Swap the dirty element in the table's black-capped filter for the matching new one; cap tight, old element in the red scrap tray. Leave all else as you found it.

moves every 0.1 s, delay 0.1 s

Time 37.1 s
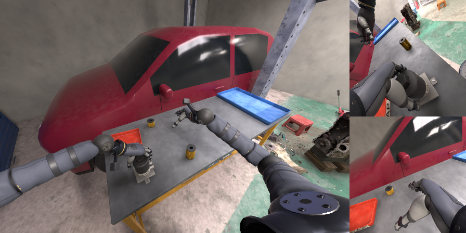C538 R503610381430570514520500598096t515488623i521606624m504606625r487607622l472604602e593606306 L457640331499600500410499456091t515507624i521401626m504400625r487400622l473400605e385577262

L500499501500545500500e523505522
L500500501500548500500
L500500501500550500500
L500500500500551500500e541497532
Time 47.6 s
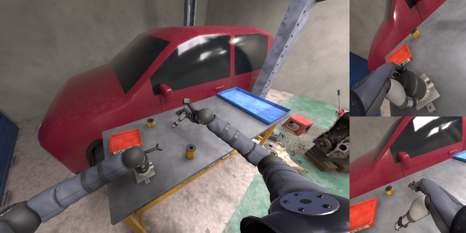C538 R503610381430570514520500598096t515488623i521606624m504606625r487607622l472604602e593606305 L458639331500600500545500411074t517497624i522408625m505407625r488414622l473414610e401600265

Lt499514499i499491500m500488500r500488500l500488495
L501500500500500500500t499511499i499494500m500492500
L501500500t499506500m500497500l499490496
L501500500500502500500t500499500i500502500m500503500l499493497
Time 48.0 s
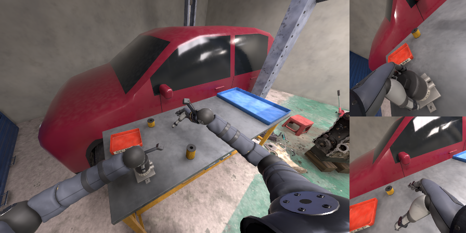C538 R503610381430570514520500598096t515488623i521606624m504606625r487607622l472604602e593606306 L458639331499600500546500411096t515508624i521398625m504396626r487402622l474408608e402600265

L500500500500508500500t500498501m500504500r500499500e493494498
L499500499500517500500i500501500l499496498
L499500499499532500500t500499500
L500500499499545500500
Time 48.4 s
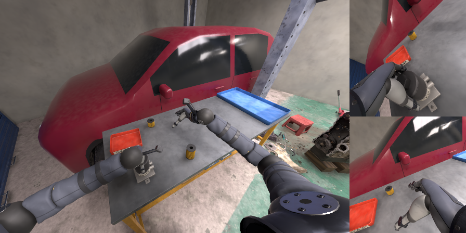C538 R503610381430570514520500598096t515488623i521606624m504606625r487607622l472604602e593606305 L458639331499600500534500406092t515508624i521400626m504400626r487400622l473402606e399598263

L499500499500550499500e469477483
L499499499500550499500
L499499499500547499500e482469497
L500499499500544499500e488459507
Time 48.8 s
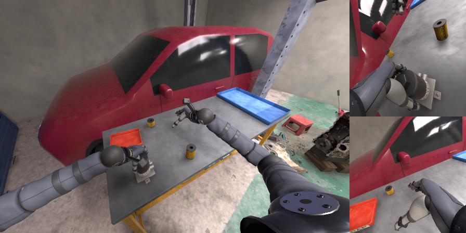C538 R503610381430570514520500598096t515488623i521606624m504606625r487607622l472604602e593606306 L458639331499600499465499406091t515507624i521400626m504400626r487400622l473403606e387589257

L499499500500540499500e495461512
L498499502500537499500
L499499501500536499500
L499500500500539499500e513504514
